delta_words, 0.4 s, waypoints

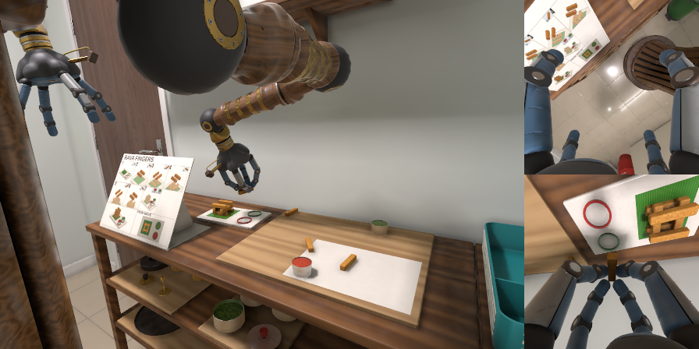R -72 281 1025, 33 89 31, -3 -31 95, 17, tips 0 -20 178, 21 1 178, 0 16 175, -17 0 175. L -495 8 738, 18 98 4, 85 -14 -51, 195, tips 0 110 179, 110 0 179, 0 -110 179, -110 0 179. Camera 411, -1 23 97, 100 6 0

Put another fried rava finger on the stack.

R left 70 down 14 away 30 ccw 13 close 16t500505497i492496496m500496498r504500498 L right 1 up 1 tipaway 0
